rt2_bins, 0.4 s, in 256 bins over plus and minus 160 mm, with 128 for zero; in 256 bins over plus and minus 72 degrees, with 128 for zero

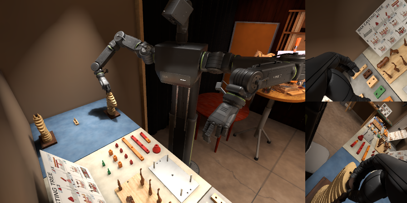R 146 -563 225, -1 -1 -100, 33 94 -1, 18, tips 11 26 104, 20 56 105, 6 56 104, -8 33 50, -17 33 45. L 502 298 421, 0 0 -100, -92 39 0, 53, tips 12 -7 105, 20 -72 105, 5 -72 105, -8 -33 55, -18 -33 50. Base. Camera 947 326 789, -74 -44 -51, -50 87 -2

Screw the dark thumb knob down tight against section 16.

0 127 129 127 128 128 42 248 128 128 128 128 128 128 127 127 129 128 128 127 128 129 127 127 128 128 128 128 128 89 128 128 128 128 128 128 128 128 128 128 128 128 128 128 128 128 128 128
